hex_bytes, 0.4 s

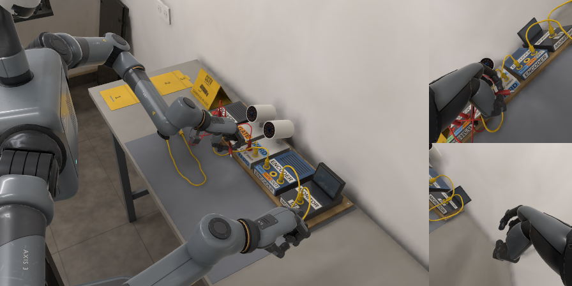R 181 718 515, 59 81 2, 67 -50 55, 13, tips 17 26 108, 26 66 109, 6 44 75, -13 40 67. L 64 849 958, 23 97 6, -93 24 -28, 0, tips 17 -33 107, 25 -55 109, 6 -45 63, -14 -43 56. Base. Camera 927, 1 65 76, 100 -1 0

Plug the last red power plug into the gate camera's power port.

800800800800800800DDD800800800800800800800800800800800800598727759A9A40BBF7FFF8008008008067F780C800800800800800800800800800
